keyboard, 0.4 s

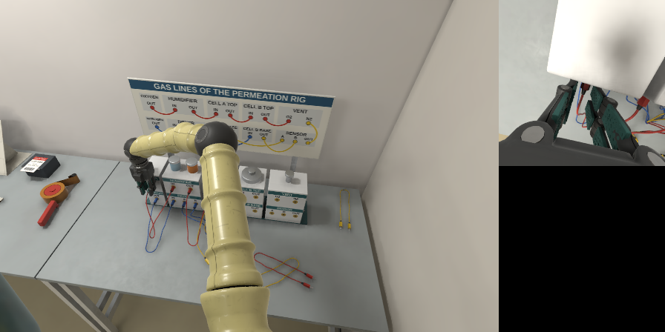R -427 917 824, -1 100 -1, 99 1 -14, 26. Camera 1945, 2 68 73, 100 -3 0

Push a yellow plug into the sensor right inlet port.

> d2 r10 s14
